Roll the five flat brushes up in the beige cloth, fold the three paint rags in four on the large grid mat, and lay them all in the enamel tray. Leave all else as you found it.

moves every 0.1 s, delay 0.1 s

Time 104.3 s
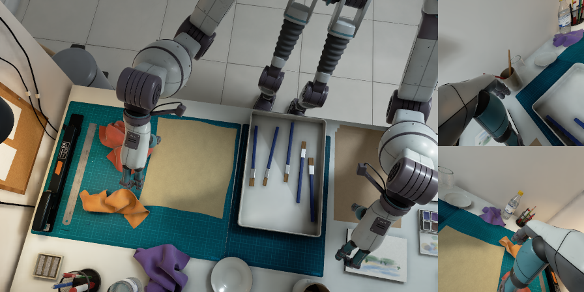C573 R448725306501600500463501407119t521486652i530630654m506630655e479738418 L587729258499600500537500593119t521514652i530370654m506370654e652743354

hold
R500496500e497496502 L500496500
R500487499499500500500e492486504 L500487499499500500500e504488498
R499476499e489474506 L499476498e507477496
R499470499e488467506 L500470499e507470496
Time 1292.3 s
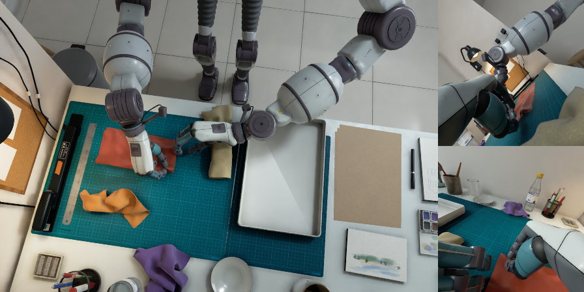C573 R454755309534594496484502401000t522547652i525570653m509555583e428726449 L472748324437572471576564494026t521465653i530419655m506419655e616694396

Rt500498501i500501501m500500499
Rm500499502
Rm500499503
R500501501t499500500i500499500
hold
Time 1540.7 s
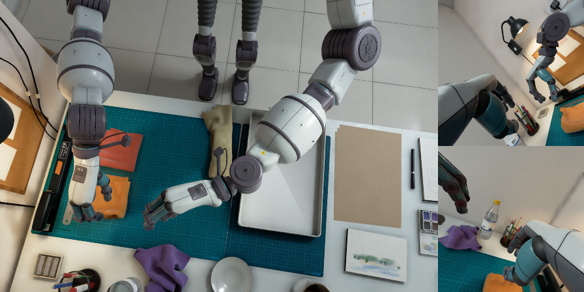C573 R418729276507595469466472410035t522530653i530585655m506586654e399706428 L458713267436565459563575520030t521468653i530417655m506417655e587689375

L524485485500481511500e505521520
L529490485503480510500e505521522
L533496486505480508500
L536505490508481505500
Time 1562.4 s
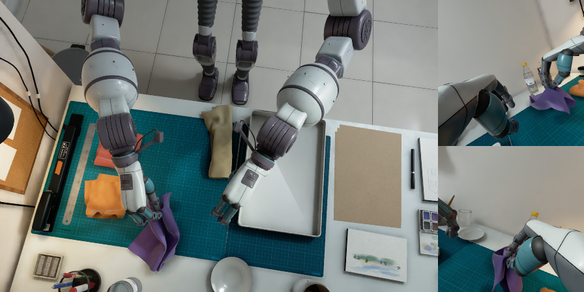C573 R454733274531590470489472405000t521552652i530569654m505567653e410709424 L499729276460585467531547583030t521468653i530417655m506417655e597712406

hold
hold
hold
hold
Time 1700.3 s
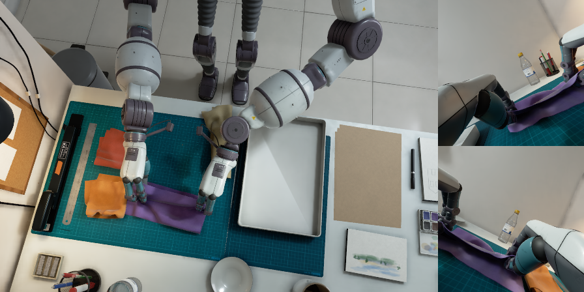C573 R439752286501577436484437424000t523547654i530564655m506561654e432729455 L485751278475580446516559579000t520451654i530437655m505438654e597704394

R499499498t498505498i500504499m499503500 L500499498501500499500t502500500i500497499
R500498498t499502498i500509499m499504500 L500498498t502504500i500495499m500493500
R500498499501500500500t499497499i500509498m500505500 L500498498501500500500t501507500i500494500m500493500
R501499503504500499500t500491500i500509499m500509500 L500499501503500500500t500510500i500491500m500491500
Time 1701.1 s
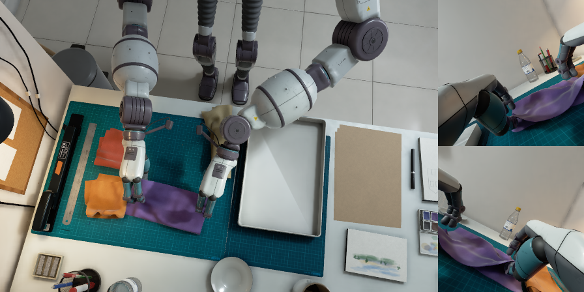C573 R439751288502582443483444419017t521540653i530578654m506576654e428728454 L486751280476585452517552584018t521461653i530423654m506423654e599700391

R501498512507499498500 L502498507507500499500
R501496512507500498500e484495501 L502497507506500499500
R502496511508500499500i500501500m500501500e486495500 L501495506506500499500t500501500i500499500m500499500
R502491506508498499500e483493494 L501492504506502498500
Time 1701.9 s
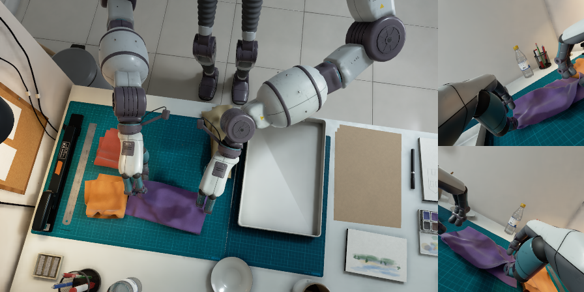C573 R441745295506592460485462409020t521538653i530578654m506579654e415723452 L487745284480593468523536590020t521462653i530422654m506422654e604690384

R502482497506496500500t500498500i500502500m500501500 L501483498505504497500i500498500m500498500
R501483496506496500500m500501500 L501484499505504497500
R501484497506496500500i500501500 L501484498505503498500
R501489498 L500489498504502499500
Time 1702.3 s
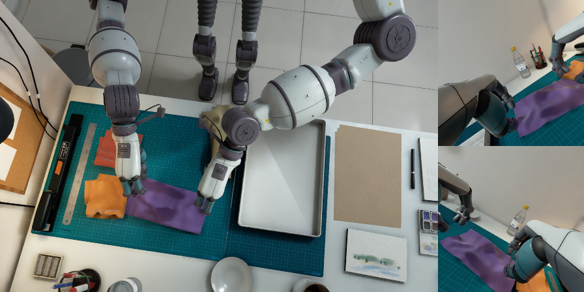C573 R442739294508594468490469406023t521536653i530580654m505580654e409718445 L487739284482595475528529591023t521464653i530420654m506420654e606683378

R500496500502499500500
hold
hold
hold
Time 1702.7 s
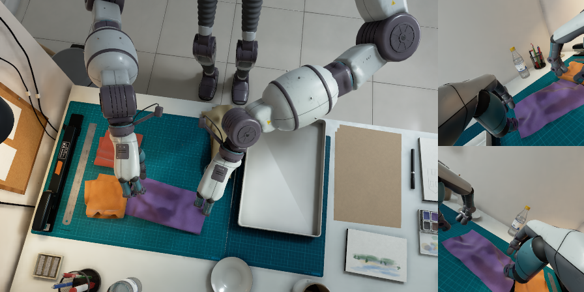C573 R442736294508596472492472404024t521536653i530580654m505580654e407716442 L488737284482596479530526592024t521464653i530420654m506420654e607680376

R500500499
R500498499 L500499500
R500497499e499505497 L500498500e503501496
Re498511496 L500497499e505505493
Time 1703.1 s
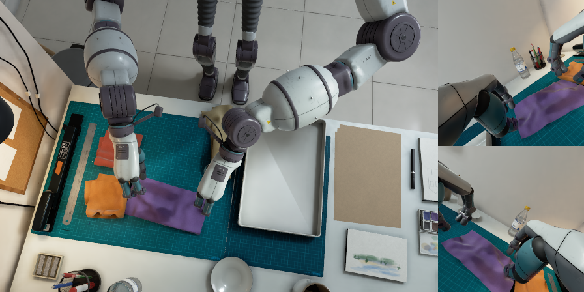C573 R442736294508596472492472404024t521536653i530580654m505580654e407716442 L487736284482596479530526592024t521464653i530420654m506420654e607680376

R501500500e497516495 Le506513492
Re495518492 Le506515492
R500497499e495520491 Le506517492
R500500500e496521492 L499499500e505518492
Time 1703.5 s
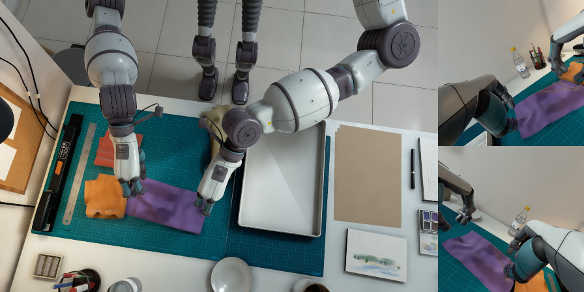C573 R442736294508596472492472404024t521536653i530580654m505580654e406722440 L488736284482596479530526592024t521464653i530420654m506420654e609684373

Re497520492 L499499500e504517492
R500499499e497517492 Le504514493
R500501500e497514494 L500501500e503512495
R500501500e498509496 L500502500e502508497
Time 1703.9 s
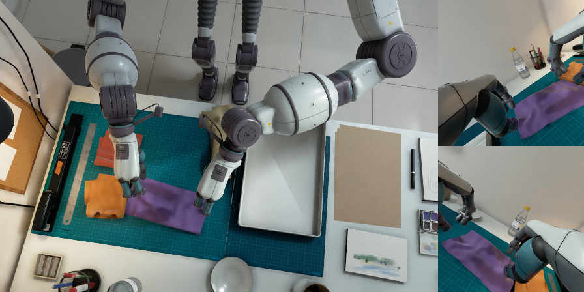C573 R442736294508596472492472404024t521536653i530580654m505580654e404730437 L487736284482596479530526592024t521464653i530420654m506420654e611692370

L500501500
L500500500
hold
hold
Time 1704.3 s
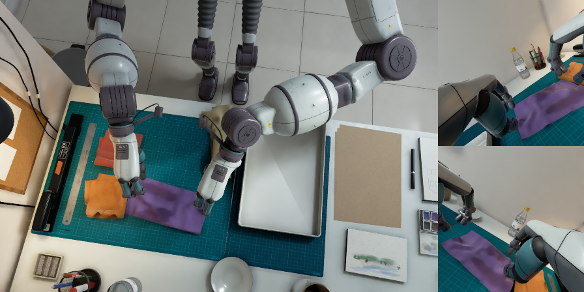C573 R442736294508595471492472404024t521536653i530580654m505580654e404732435 L488736284482596479530526592024t521464653i530420654m506420654e611693369

hold
R502499497501496500500m500501500 L504498499500506498500t500501500
R504498494503492501500i500501500 L507495499499513496500t500502500i500499500m500499500
R504496491503490501500 L510492497499516495500
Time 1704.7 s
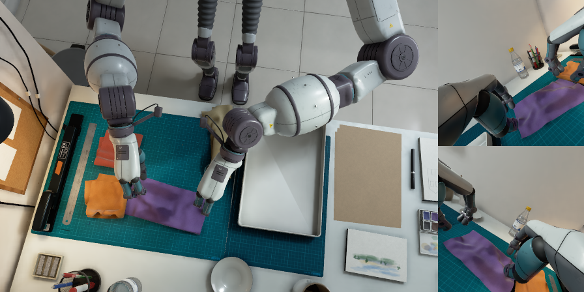C573 R442736294509596472494473404024t521536653i530580654m505580654e403732435 L488736284482596479533525591024t521464653i530420654m506420654e612692369

R504497491503490501500t501499500m500501500 L510494498500516495500i500498500m500499500
R504496492503490501500 L509493497500516495500m500499500
R504497492503490501500t500499500 L509494499500517495500t500501500m500499500
R504496492503490501500t500499500 L509493499500517495500m500499500
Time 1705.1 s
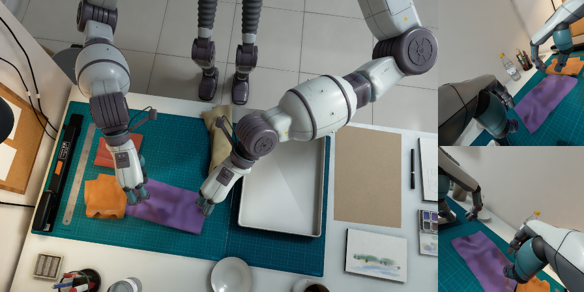C573 R445734290510597478508477403026t521535653i530581654m505581654e399727428 L492733283486597481555524580027t521466653i530418654m506418654e618683367

R504496492503490501500t500499500i500501500m500501500 L510493498500516495500t500502500i500499500m500499500e509471491
R504496492503490501500 L509493498500516495500m500499500
R505497491503490501500t500499500 L509493498500516495500m500499500
R506498491502489501500 L508495498498516497500
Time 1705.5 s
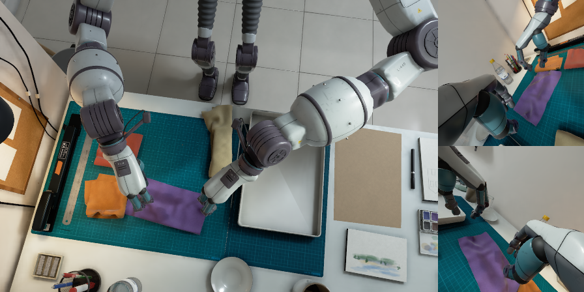C573 R447733287511598484525482405027t521534653i530582654m505582654e396722422 L496730283489598483575519563030t521467653i530417654m506417654e621672364

R509500490501488501500t500499500i500501500m500501500 L508498497497516499500i500499500m500499500
R510501490501488501500 L507501498497516500500
R511500489501488501500 L507500497497515501500
R511500489501488501500 L506500497496515501500
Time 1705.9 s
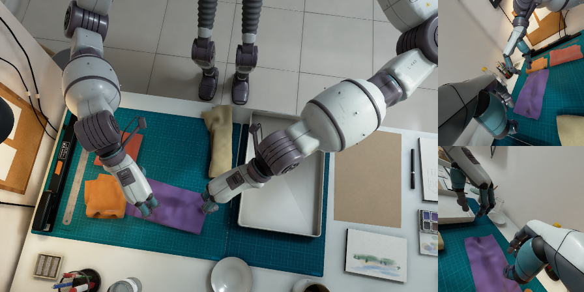C573 R450733283511599488541484410029t521533653i530583655m505583654e395717415 L499729282488597481588520543031t521468653i530416654m506416654e624666363

R510501490501488501500t500499500 L507500497496515501500t501501500m500499500
R511501490501488501500 L507500497496515500500
R511501490501488501500i500501500m500501500 L507500497496515500500i500499500
R511500490501488501500 L506499497496516501500t500501500
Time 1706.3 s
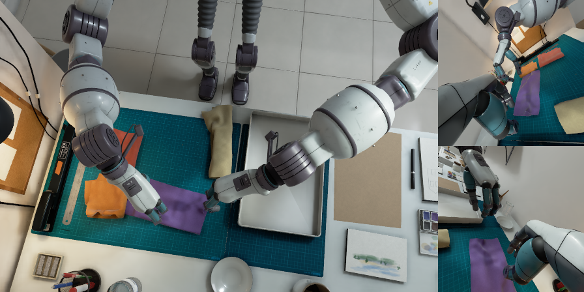C573 R454733279511599491554486417030t521533653i530583655m505583654e397713407 L501729280483596479594522525032t521468653i530416654m506415654e625665363

R510501490501488502500t500499500 L506500497496516501500e497508501
R510500489501488502500 L506501498496515500500
R511501490501488501500i500501500m500501500 L506500497496515501500t500501500i500499500m500499500
R513503490501488501500 L503503498497512503500
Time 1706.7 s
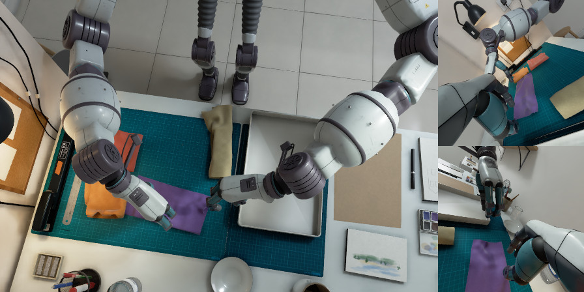C573 R459733275510599495570489429032t521532653i530584655m505584654e400708399 L504729279477594477597524499033t521469653i530415654m506415654e624668364

R515505489500488502500t500499500 L500505498498509506500t500501500i500499500m500499500
R515505489500488502500 L498506498499508508500t500501500m500499500
R516505489500489502500 L498506498499508508500t500502500i500499500m500499500
R516506489500489502500 L498506498498507508500m500499500
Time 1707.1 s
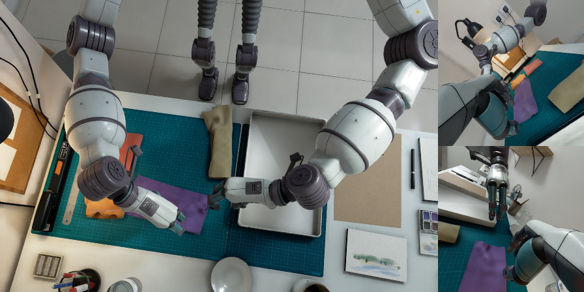C573 R465735270508600497582491443033t521531653i530585655m505585654e406704391 L503730278465591478593533485035t521470653i530414654m506414655e621675365

R516505489500489502500t500499500i500501500m500501500 L497506499498507508500i500499500m500499500
R515505489500489502500 L498507499498508508500m500499500
R516505489500489502500 L497506499499508508500t500501500i500499500m500499500
R515505489500488502500 L497506498499507509500m500499500
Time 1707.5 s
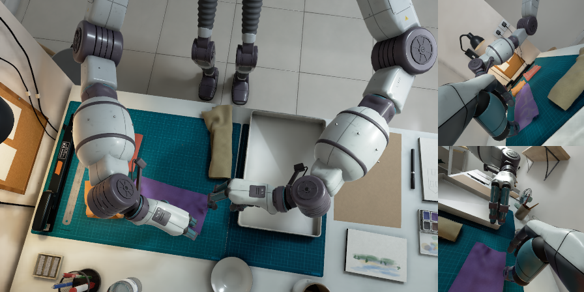C573 R472738266506600498590494457034t521530653i530586655m505586654e414699383 L502732278452585480587543474038t521471653i530413654m506413655e617683367

R514505490500489502500 L497506498498507508500
R510503494500493501500
hold
L500500500500500500500
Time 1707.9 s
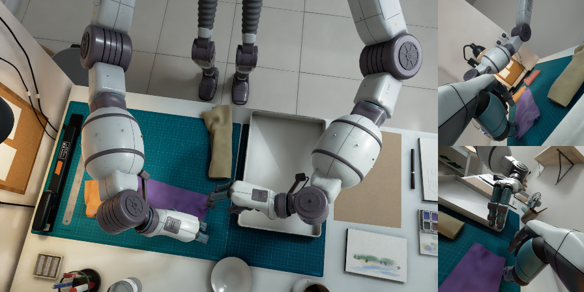C573 R477739263505600499595495469035t521530653i530586655m505586654e422693376 L500734277443580483580550467039t521472653i530412654m506412655e612689367

hold
hold
hold
L500500500
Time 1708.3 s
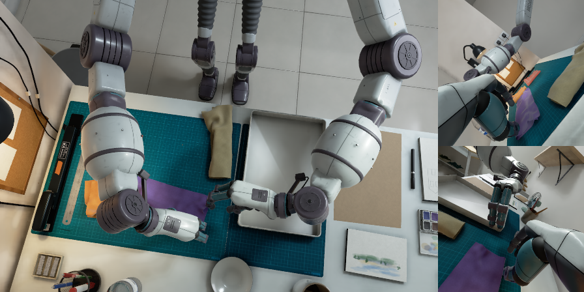C573 R477739263505600499595495468035t521530653i530586655m505586654e422693376 L500734277443580483580550467039t521472653i530412654m506412655e611689367

R500503500
R501510500500499502500
R502515500501498503500
R503516500501497503500
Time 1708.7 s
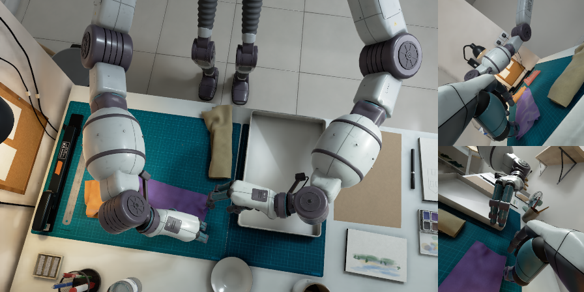C573 R477741263504600499595496469035t521530653i530586655m505586654e423693376 L500734277443580483580550467039t521472653i530412654m506412655e612689367

R503516500501497502500
R504517500501498502500
R502515500500499502500
R501511500500499502500
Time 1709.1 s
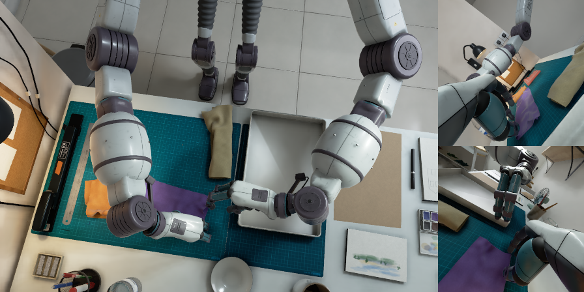C573 R478748263500600500596500472035t521530653i530586655m505586654e426693374 L500734277443580483580550467039t521472653i530412654m506412655e612689367

R500509501
R500508500
R500510500
R500509500
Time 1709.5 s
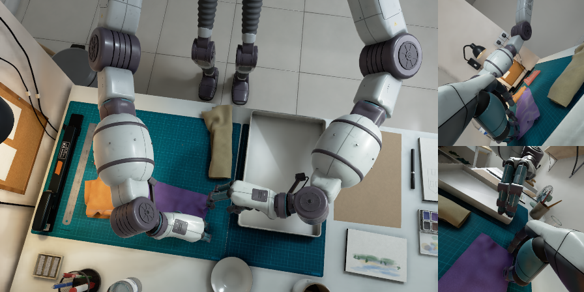C573 R478753263499600500596501473035t521530653i530586655m505586654e428693374 L500734277443580483580550467039t521472653i530412654m506412655e612689367

R500507500
hold
Rt501499500
Rt501501500
Ri500499500m500499500
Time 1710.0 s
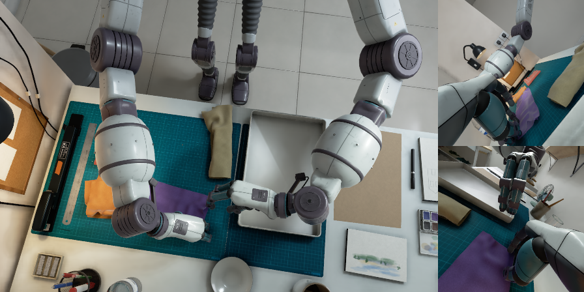C573 R478755263499600500596501473034t521531653i530586655m505586654e429693374 L500734277443580483580550467039t521472653i530412654m506412655e612689367

Rt500502500
Rt500503500i500498500
Rt500508498i499495499m501498499
Rt501512497i499492498m501496499
Rt501511497i500492498m500496499
Rt501508499
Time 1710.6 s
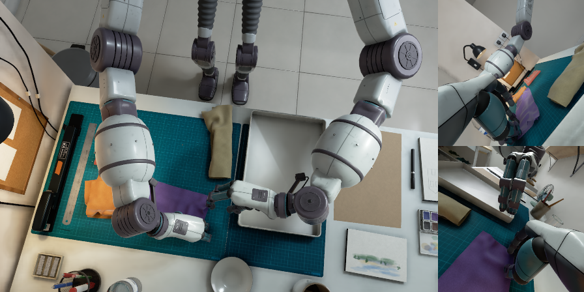C573 R478755263499600500596501473023t522538652i529581654m506583654e429694374 L500734277443580483580550467039t521472653i530412654m506412655e612689367

Ri500497500m500497500
Rt500503500i500497500
R499500500i500497500m500497500
hold
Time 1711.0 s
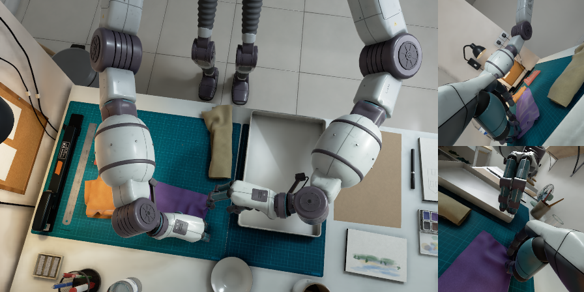C573 R478755263499600500596501473012t523545651i530576653m506579653e429694374 L500734277443580483580550467039t521472653i530412654m506412655e612689367

Rt499500500i500499500
Rt499498501
Rt499499500m500499500
Rt500501500i500499500
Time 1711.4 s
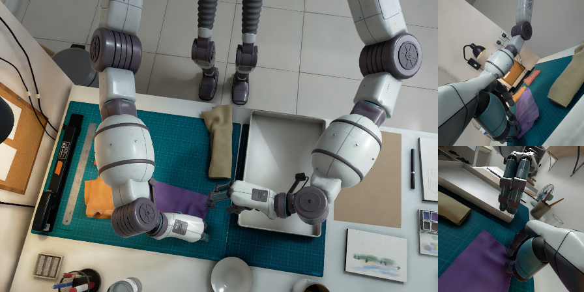C573 R477755263499600500596501473010t522545651i530574653m506578653e429694374 L500734277443580483580550467039t521472653i530412654m506412655e612689367

Rt500504499i500498500m500498500
Rt501506499i500496499m500498500
R499500501t500506499i500496499m500497500
Rt500504499
R500500500t499500500i500499500
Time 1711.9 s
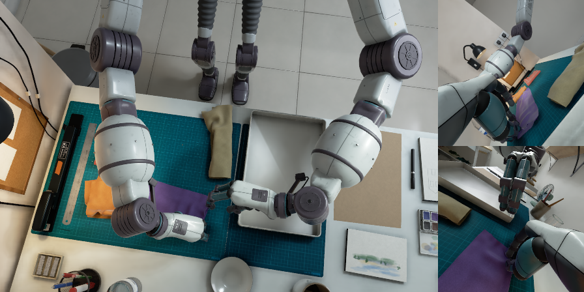C573 R477755263499600500596501473003t523550650i530571652m506575653e429694374 L500734277443580483580550467039t521472653i530412654m506412655e612689367

Rt500497501i500501501
Rt500495502i500502502m500501501
Rt500495502i500503501
Ri500502501
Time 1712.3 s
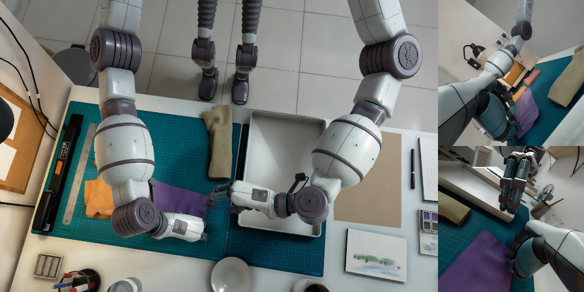C573 R477755263499600500596501473004t522548651i530571653m506574653e429694374 L500734277443580483580550467039t521472653i530412654m506412655e612689367

hold
Rt500498501
Rt499497501
Ri500501501
R499501500t500499500i500500501m500499500
Rt500502500
Rt500506499i500498499m500498500
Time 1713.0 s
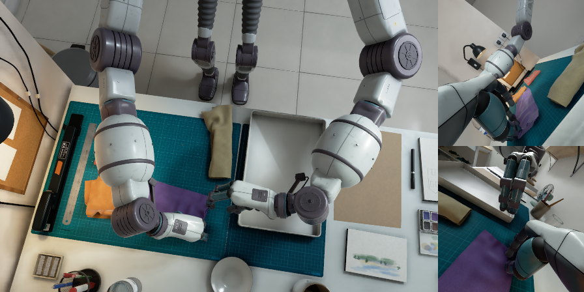C573 R477755263499600500596501473010t521543653i530573655m506575654e428694374 L500734277443580483580550467039t521472653i530412654m506412655e612689367

Rt501508498i500496498m500498499
Rt501507498i500496498m500498499
R500500500
Rt500504499i500497500m500498500
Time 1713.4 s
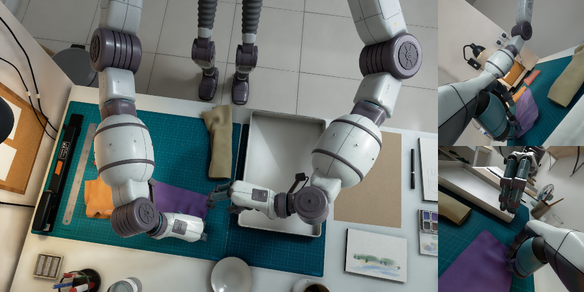C573 R477755263499600500596501473001t522550652i530570653m506572653e428694374 L500734277443580483580550467039t521472653i530412654m506412655e612689367

Rt500507498i500495499m500497500
hold
R499500500t500506498i500495498m500497499
Rt501506498
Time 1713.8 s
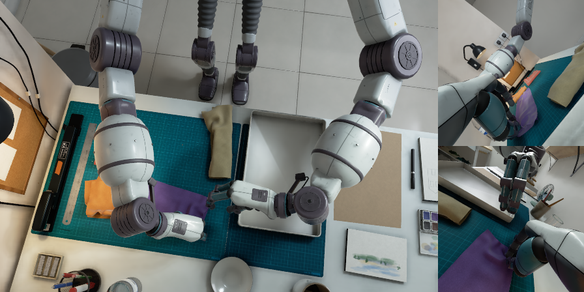C573 R477755263499600500596501473000t522554651i530567653m506570653e428694374 L500734277443580483580550467039t521472653i530412654m506412655e612689367

hold
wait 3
R500500500
R500499500
R500497500500500499500
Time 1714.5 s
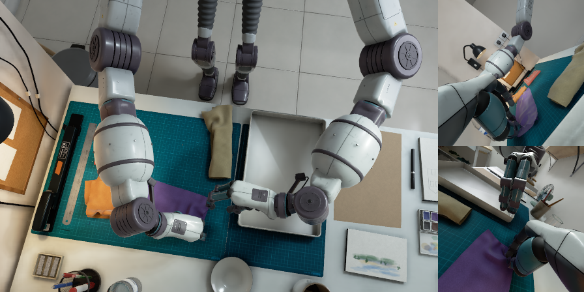C573 R477755263499600500596501473000t521554650i530568653m506568653e428694374 L500734277443580483580550467039t521472653i530412654m506412655e612689367

R500494500501500498500
R499493501501500498500
R500493501501500498500
R500494501502500498500
